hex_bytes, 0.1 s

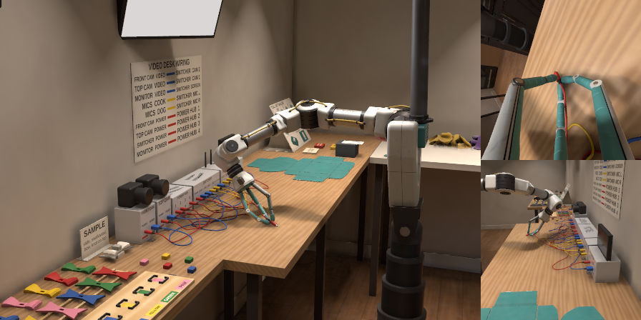R 105 699 2073, 56 76 -31, -67 65 37, 7, tips 0 -16 201, 6 4 200, -6 3 199. Base. Camera 717, 0 22 98, 100 0 0

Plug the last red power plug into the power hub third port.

81E7B474E7BF738707FFF800800800800800800800800800800800800
